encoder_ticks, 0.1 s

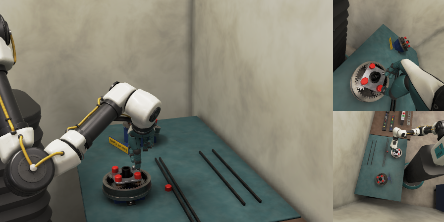R joints -1 34 122 64 -89 -43, 364 -241 960, 0 -1 -100, 38 92 -1, 30, tips 15 23 125, 24 68 125, 6 68 125, -10 41 66, -22 39 60. Torso joints 458. Base. Camera -141 -1216 1491, 50 80 -33, 85 -53 -1
2033,2432,3439,2776,1035,1560,30,15,23,125,24,68,125,6,68,125,-10,41,66,-22,39,60,458,0,0,2048

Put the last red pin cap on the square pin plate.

2037,2444,3448,2789,1036,1572,29,15,24,124,24,68,125,6,69,125,-10,41,66,-21,39,60,458,0,0,2048
